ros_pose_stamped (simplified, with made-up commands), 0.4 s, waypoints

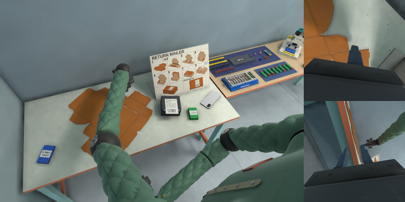R 494 134 3, 100 -1 0, 0 0 100, 36. L 957 -90 47, 14 -10 -99, 6 -99 11, 0. Base. Camera 174 268 1007, 50 -37 -78, -55 -83 4
right_pose: {position: {x: 0.4936, y: 0.1343, z: 0.0029}, orientation: {x: 0.503, y: 0.496, z: 0.499, w: 0.502}}
right_gripper: {position: 0.0362}
left_pose: {position: {x: 0.9566, y: -0.0904, z: 0.0471}, orientation: {x: 0.996, y: 0.034, z: 0.068, w: 0.052}}
left_gripper: {position: 0.0000}
base: {forward: 0.0000, left: 0.0000, turn_left: 0.000}

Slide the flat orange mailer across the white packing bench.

right_pose: {position: {x: 0.4938, y: 0.1338, z: 0.0032}, orientation: {x: 0.504, y: 0.497, z: 0.498, w: 0.500}}
left_pose: {position: {x: 0.9538, y: -0.0946, z: 0.0171}, orientation: {x: 0.996, y: 0.034, z: 0.068, w: 0.052}}
left_gripper: {position: 0.0005}
base: {forward: -0.0002, left: -0.0003, turn_left: 0.000}
